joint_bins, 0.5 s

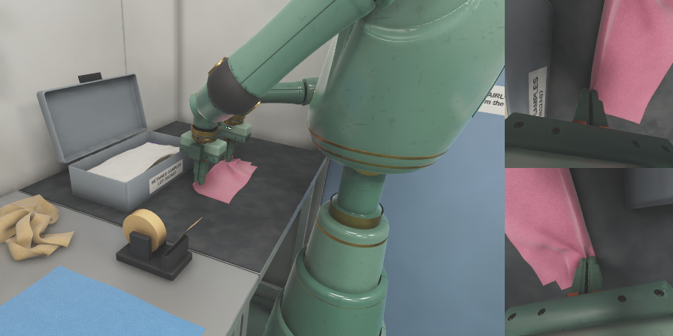R joints 15 12 -32 82 46 -101 -26, 396 -157 21, 8 0 -100, 99 -7 8, 2. L joints 44 6 -82 64 65 -83 -8, 409 17 23, 8 -1 -100, -99 8 -8, 2. Torso joints 531. Base. Camera 57 779 455, 24 -88 -42, -95 -30 9

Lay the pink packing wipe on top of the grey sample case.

128 128 128 129 129 127 128 32 128 127 128 127 127 129 128 12 128 128 128 128
